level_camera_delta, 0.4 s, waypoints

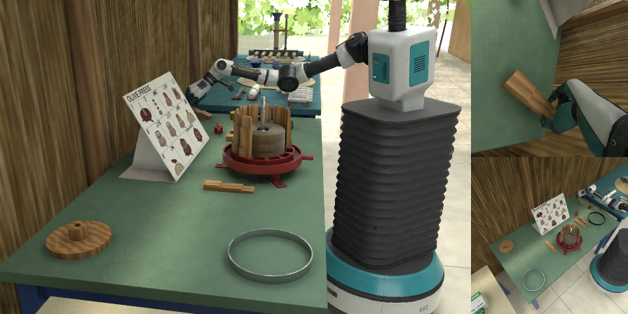R -206 515 1973, -49 82 28, -49 0 -87, 18, tips 15 24 124, 15 69 125, 7 44 68, -9 41 61, -21 40 55. Base. Camera 560, 0 36 93, 100 0 0

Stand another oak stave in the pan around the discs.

R532432424493500486485t500505499i500496499m500500500r500500500l500500500 B500500500
